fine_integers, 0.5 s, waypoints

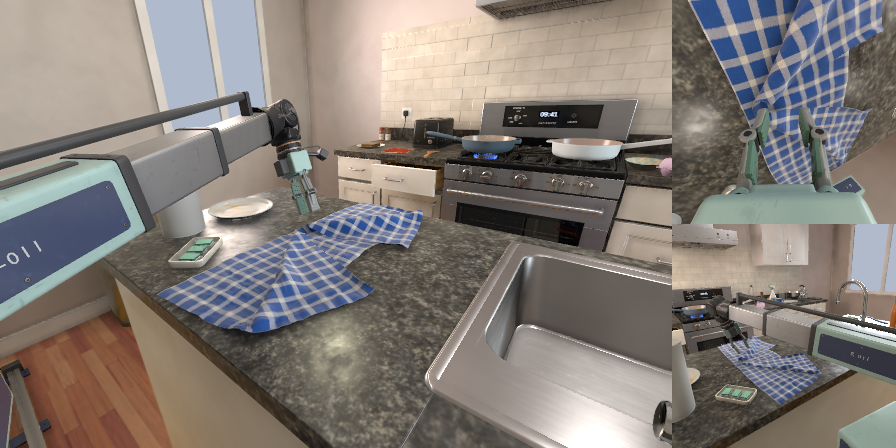R 715 296 987, 3 -37 -93, -1 -93 37, 38. Base. Camera 283 -311 1232, 61 70 -37, 75 -66 -3
71512,29580,98654,27588,-35,439,3832,0,0,0

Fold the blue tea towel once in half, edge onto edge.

78801,17762,99107,28320,-9023,247,3833,0,5,2
